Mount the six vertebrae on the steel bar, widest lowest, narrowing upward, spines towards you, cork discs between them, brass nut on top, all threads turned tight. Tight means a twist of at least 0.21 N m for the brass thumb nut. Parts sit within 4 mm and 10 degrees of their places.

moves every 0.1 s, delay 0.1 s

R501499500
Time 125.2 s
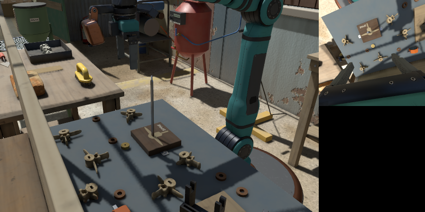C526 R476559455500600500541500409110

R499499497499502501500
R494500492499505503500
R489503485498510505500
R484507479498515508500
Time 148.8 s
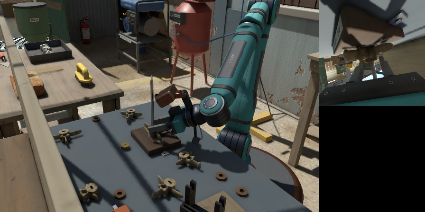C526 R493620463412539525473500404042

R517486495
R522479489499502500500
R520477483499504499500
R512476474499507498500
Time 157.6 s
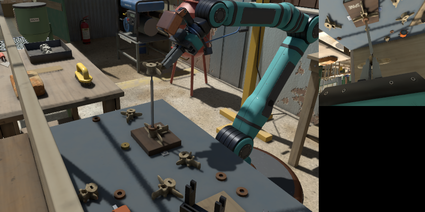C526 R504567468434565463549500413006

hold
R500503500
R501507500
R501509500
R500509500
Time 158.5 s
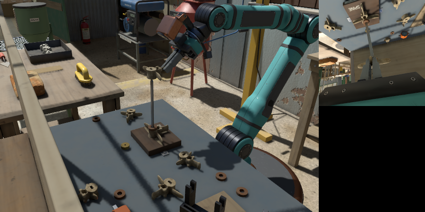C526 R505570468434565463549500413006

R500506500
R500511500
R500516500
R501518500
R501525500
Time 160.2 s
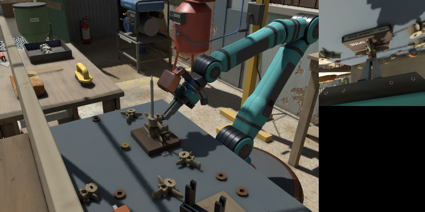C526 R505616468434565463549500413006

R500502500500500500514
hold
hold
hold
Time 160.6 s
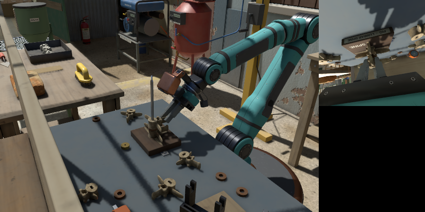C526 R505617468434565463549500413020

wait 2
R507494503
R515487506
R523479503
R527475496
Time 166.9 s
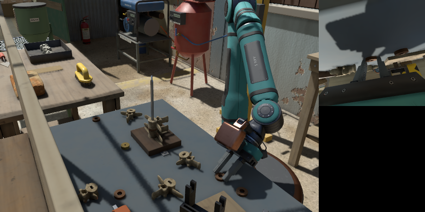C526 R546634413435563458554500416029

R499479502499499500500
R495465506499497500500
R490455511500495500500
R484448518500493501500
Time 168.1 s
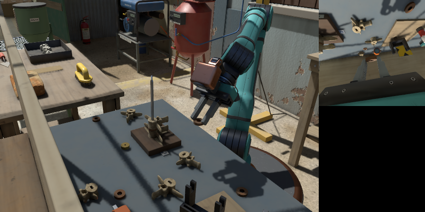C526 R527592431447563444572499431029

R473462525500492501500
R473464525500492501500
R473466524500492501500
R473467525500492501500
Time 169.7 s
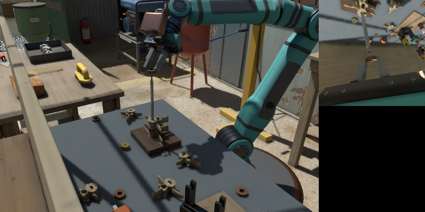C526 R494568460463563431588500452029

hold
hold
hold
R501507501501499500500
R501514502
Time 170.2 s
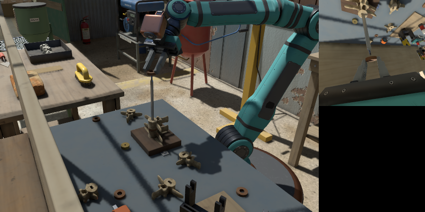C526 R494569461463563432588500452029

R501522502
R501527502499500501500
R501531501495500503500
R501535501491500506500
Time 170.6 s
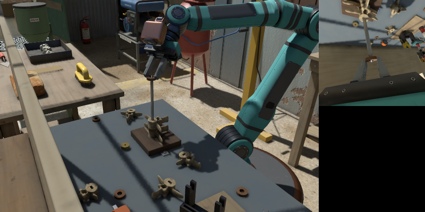C526 R494576461463563431588500453029

R501540501486500508500
R501544501484500509500
R500545501485500508500
R500544502488500507500
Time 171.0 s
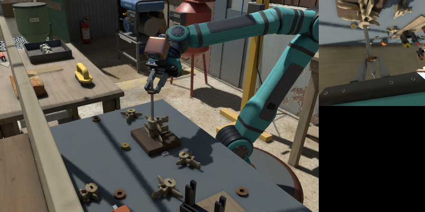C526 R494589461459548423588500453029

R500544501
R500544501
R500539500
R500531501
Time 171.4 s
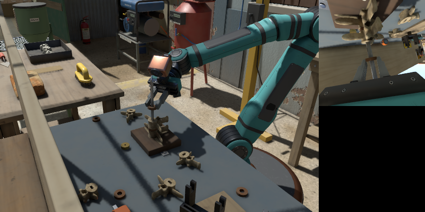C526 R494603461457539419588500453029

R501521501
R501513501
hold
R500502500500500500513
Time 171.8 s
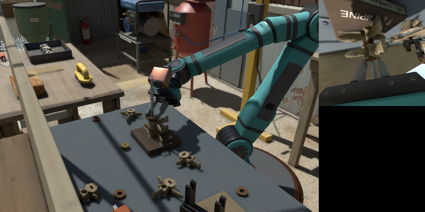C526 R494611461457539419588501453029

hold
hold
hold
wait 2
R504493507
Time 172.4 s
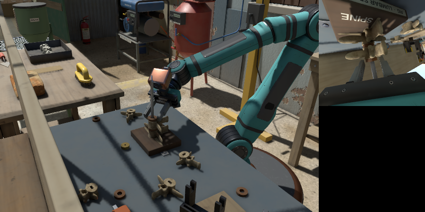C526 R494611461457539419588501453042

R509488513
R518484515501497499500
R527483512504494498500
R540483505506488497500
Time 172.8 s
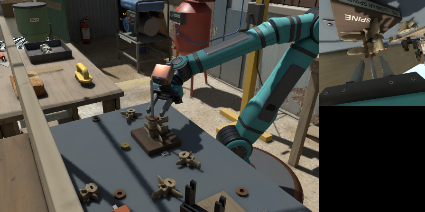C526 R499607465459541418590500456042

R551483498509484496500
R558485491510481496500
R559486486512480496500
R557488481512479497500
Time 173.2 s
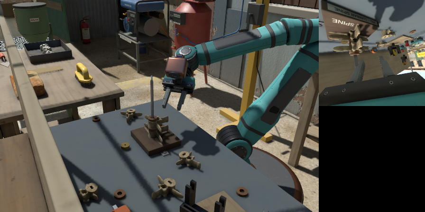C526 R516602463476551417596501473042

R553490477512479497500
R547492473511479498500
R540494469511480498496
R531497466510481499500
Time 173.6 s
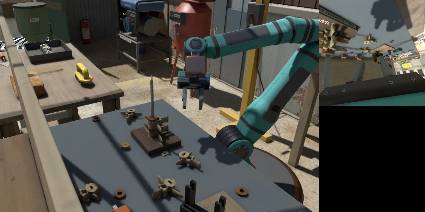C526 R532599455496562422600501495041

R522499463510483499500
R512502460509483500496
R503504458509483501500
R492508456509483501496
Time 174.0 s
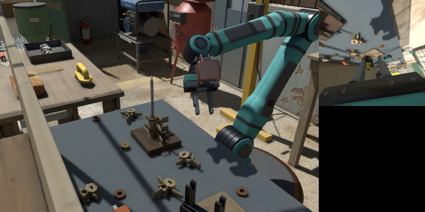C526 R537600444510571430599501514034

R482510455509482501500
R472513454510481502496
R463515454510480503500
R457517455510481504500
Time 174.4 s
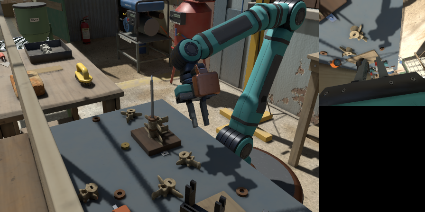C526 R530604429521578442594500535026

R452519457509482504500
R450520460506488503500
R449521463
R454520468501497501500
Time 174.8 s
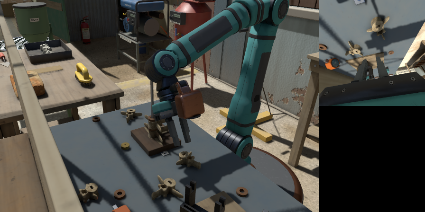C526 R514610415527584452587500549026

R461519474
R473516481500500500500
R484513488
R492508493
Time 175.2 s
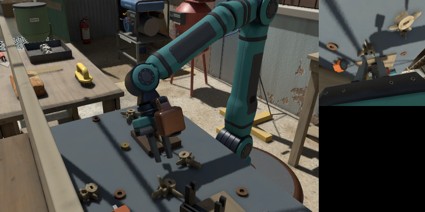C526 R503616407528584453587499550026

hold
hold
hold
hold
R501509501
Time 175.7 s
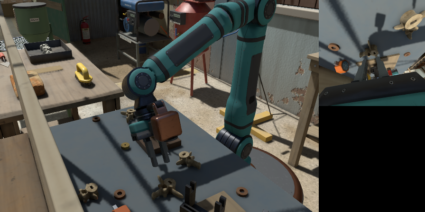C526 R502617406527584453587500550026

R501519501
R501528501
R501531501
R501529502500500501500
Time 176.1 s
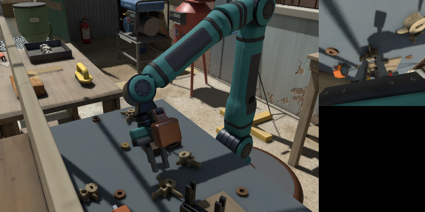C526 R503625406527584453587500550026

R501524501
R501517501
R500511501
hold
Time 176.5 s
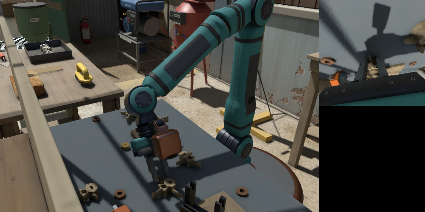C526 R503632407527584453587500550026

R501502501
hold
R501499501500500500474
hold
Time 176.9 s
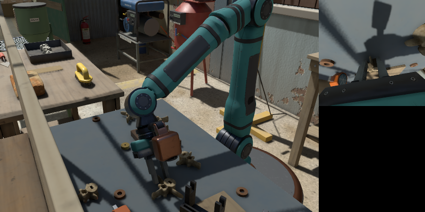C526 R503633407527584453587500550014

hold
hold
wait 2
R501492500499501500500
R501484500499503500500
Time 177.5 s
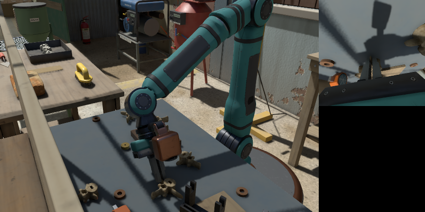C526 R503632407527584453587500549006

R501477501500508500500
R500474501500514500500
R500472502500519500500
R500471502500522500500
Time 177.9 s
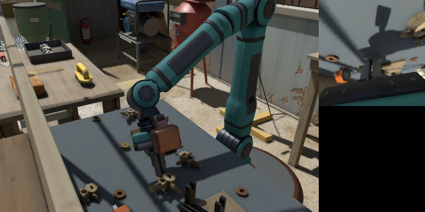C526 R503625407521584450593500538006

R501471503500524501500
R501471504500525501500
R501471504500525501500
R500472505499525500500
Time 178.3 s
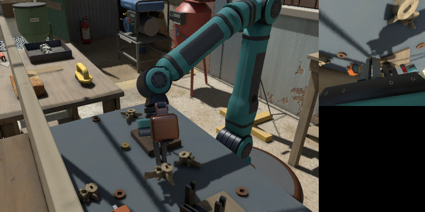C526 R503616408506584447599500511006

R500472505499525500500
R500473505500525500500
R500474506500525500500
R501475506500524500500
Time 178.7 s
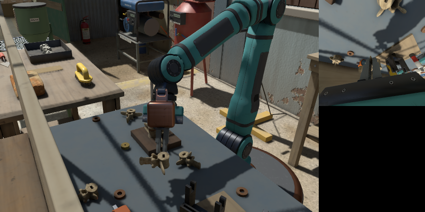C526 R502608409491584447599500483006

R501475507500525501500
R501476507500525501500
R500476507500525501500
R500476508500525500500
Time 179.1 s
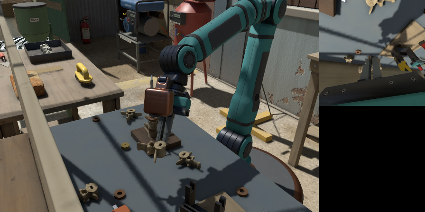C526 R502600411476584452590500456006

R500477508500525500500
R501477509500525500500
R501477509500525500500
R500478509500525500500
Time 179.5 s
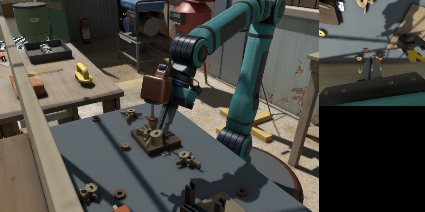C526 R502593414464585461574500433006

R500478509500525500500
R500478510500525500500
R500479511500525500500
R500479511500525500500
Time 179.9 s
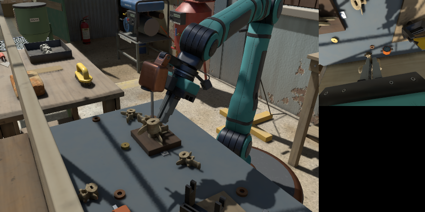C526 R502586417455585472553500415006

R500480511500525500500
R500480512500525500500
R500480512500525500500
R500480513500525500500
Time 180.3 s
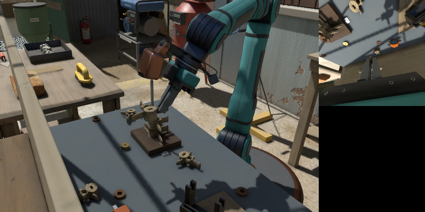C526 R502580421449585485527500404006

R501480513500525500500
R501480514501525500500
R500481515501525500500
R500482516501525500500
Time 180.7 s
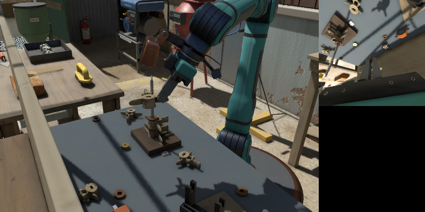C526 R501574425447585500499500400006

R500482516500525500500
R500483517500525500500
R500483518500525500500
R500484519501525500500
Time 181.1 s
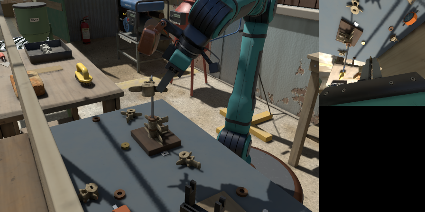C526 R501569430450585515471499404006

R500484520501525500500
R500486521501525500500
R500487522500524500500
R500488523500524500500
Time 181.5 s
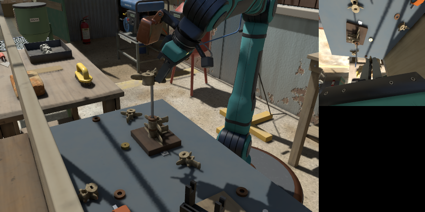C526 R501564436456585528445500416006

R500490523500523500500
R500492523500522500500
R500494522500520500500
R500496522500519500500
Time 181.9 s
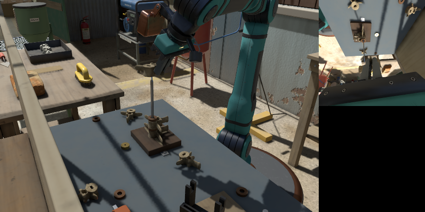C526 R500562444465585538426499432006

R500498520500518500500
R500500520500517500500
R500501518501515500500
R500502517501514500500
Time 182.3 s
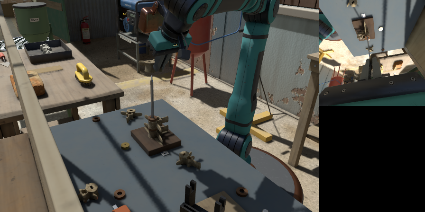C526 R500562450473585544415500448006

R500504515500513500500
R500505514500512500500
R500506513500511500500
R500507511500510500500
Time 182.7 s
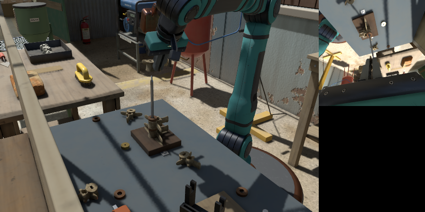C526 R499563454479585548408500461006

R501509507
R501510504
R501507502
hold
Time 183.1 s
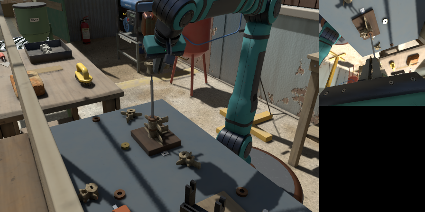C526 R499567456482585549406500466006

hold
hold
R501501501500499500500
R501503502500498499500
R501505502
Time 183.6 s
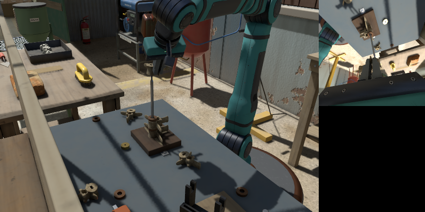C526 R499567456482585549406500465006

R501507501
R501507501
R501507501
hold
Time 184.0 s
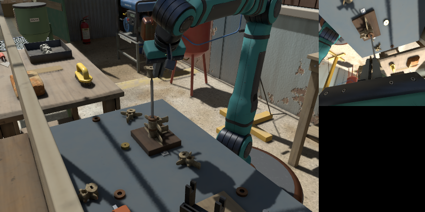C526 R499570456482586549407501464006

hold
hold
R501499500
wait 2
R501504501
R501510501
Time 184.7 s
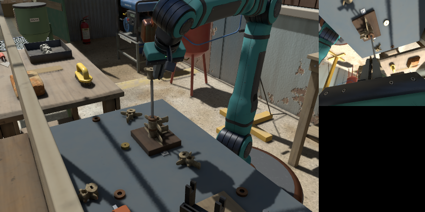C526 R499571456482586549407501464006

R501514501
R501516500
R501520500
R501524501
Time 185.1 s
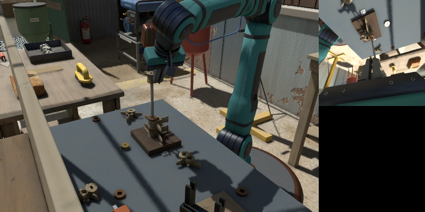C526 R500575456482585549407501464006

R501523501
R501518501
R501512501
hold
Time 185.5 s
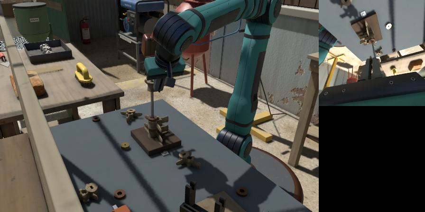C526 R500583456482585549407501464006

hold
hold
hold
R500498501503500502500
R500498501507500503500
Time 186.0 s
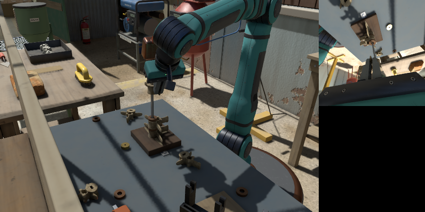C526 R500584456482585549407501464006

R500498501512500505500
R500498501516500506500
R501498502518500506500
R501498502519500507500
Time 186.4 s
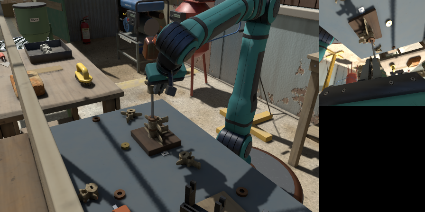C526 R500583456477578559407500464006

R501499502518500506500
R501500502515500505500
R500500502511500504500
R500501502508500503500
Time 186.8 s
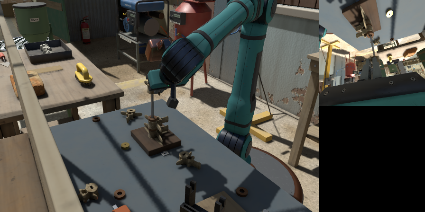C526 R500583456472563572407500464006

hold
hold
R500502502499500499500
R500502502496500498500
